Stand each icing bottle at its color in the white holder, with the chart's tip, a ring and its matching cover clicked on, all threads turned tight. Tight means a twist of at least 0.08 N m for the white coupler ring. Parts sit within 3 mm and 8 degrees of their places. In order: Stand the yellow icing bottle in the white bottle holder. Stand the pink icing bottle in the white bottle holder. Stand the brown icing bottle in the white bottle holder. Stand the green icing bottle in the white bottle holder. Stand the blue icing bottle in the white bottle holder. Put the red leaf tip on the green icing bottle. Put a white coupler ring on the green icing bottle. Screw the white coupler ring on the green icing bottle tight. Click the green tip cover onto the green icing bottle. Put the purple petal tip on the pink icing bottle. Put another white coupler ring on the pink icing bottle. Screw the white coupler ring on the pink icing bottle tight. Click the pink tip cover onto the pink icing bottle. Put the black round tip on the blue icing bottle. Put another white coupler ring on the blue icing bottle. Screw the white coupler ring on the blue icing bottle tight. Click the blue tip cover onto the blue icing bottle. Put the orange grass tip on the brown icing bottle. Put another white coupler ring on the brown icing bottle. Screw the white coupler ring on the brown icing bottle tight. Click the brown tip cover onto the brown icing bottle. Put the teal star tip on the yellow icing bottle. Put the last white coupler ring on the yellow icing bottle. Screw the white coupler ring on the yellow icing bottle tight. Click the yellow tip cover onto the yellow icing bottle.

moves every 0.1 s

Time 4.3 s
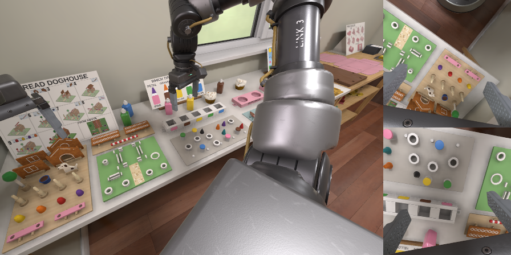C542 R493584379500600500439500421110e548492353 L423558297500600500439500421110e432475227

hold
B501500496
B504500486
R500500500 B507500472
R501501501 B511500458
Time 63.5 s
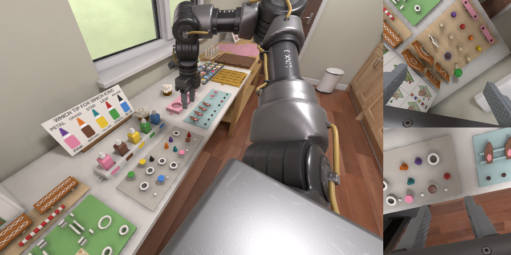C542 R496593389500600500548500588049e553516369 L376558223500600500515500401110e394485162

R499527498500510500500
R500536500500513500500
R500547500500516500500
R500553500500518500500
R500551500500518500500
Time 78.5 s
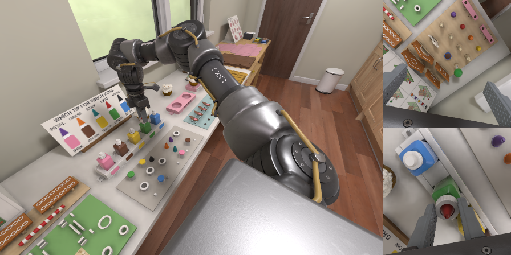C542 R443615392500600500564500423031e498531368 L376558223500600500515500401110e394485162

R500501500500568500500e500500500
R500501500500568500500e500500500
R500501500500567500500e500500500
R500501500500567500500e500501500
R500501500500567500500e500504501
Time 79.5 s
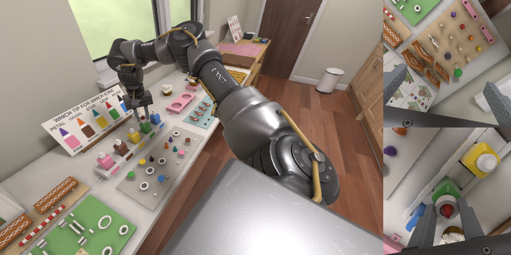C542 R443615392500600500410500456031e498532368 L376558223500600500515500401110e394485162

hold
hold
R500501500500499500510
R500501500500499500509
hold
hold
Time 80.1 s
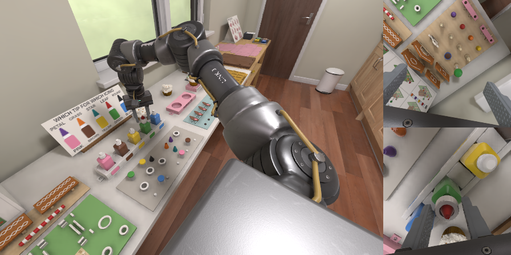C542 R443615392500600500410500456040e498532368 L376559223500600500515500401110e394485162

R500500500500487500500
R500500499500464500500
R500499499500443500500
R500499500500434500500e498487495
R500500500500433500500e499492497
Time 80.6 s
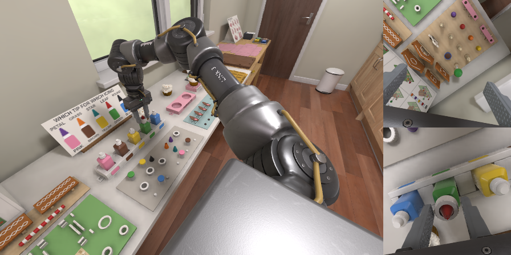C542 R443615392500600500451500413040e498529367 L376558223500600500515500401110e394485162

R500500500500433500500
R500500500500432500500e500497499
R500500500500433500500e500500500
R500500500500433500500e500502501
R500500500500433500500
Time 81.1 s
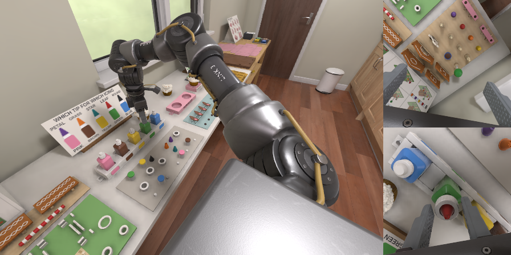C542 R443615392500600500555500416040e498528367 L376558223500600500515500401110e394485162

R500500500500432500500e500500500
R500499500500433500500
R500499500500433500500e501501500
R500499500500433500500e501501500
R500500499500433500500e501502501
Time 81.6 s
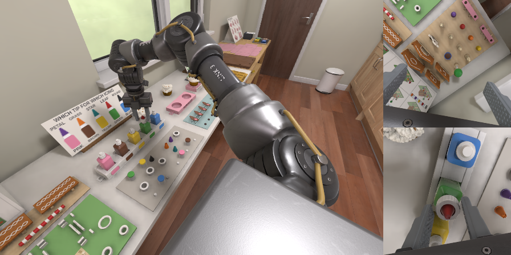C542 R443615392500600500599500512040e497527367 L376558223500600500515500401110e394485162

R501500500500433500500e501501501
R500500500500432500500e501502501
R500500500500433500500
R500500500500433500500e500498499
R500500500500433500500e501499500
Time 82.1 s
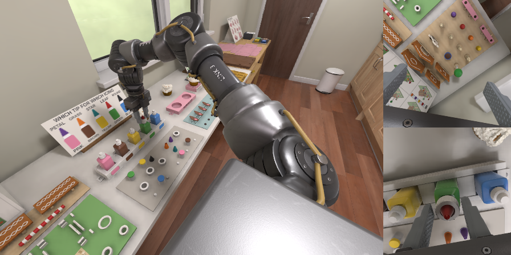C542 R443615392500600500545500589040e497527367 L376558223500600500515500401110e394485162

R500500500500433500500e501502501
R500500500500432500500
R500500500500446500486e500500500
R500499500500469500500
hold
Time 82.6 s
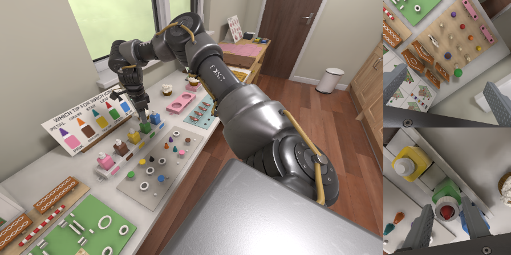C542 R443615392500600500447500585035e497528367 L376559223500600500515500401110e394485162

hold
R500500500500500500500
hold
R500501500500513500495
R500501500500536500500
R500501500500557500500
